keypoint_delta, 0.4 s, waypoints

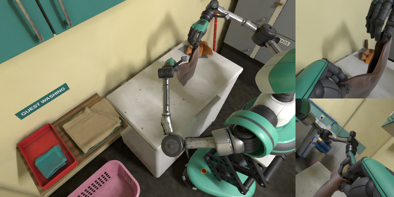R 244 722 849, -23 91 -35, -51 -42 -75, 0, tips 15 50 120, 21 59 126, 3 57 125, -13 50 122, -28 52 110. L 141 805 747, 55 80 25, 33 7 -94, 0, tips 17 -48 121, 21 -59 126, 4 -54 124, -12 -52 122, -28 -54 109. Base. Camera 1906, -3 83 56, 100 4 0

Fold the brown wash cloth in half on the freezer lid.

R509516514484496498481495502t506529481i498473487m502489494r500500500 L504475499462519508458518506t504470480i499525489m501507496r500499500l500500500 B500500500
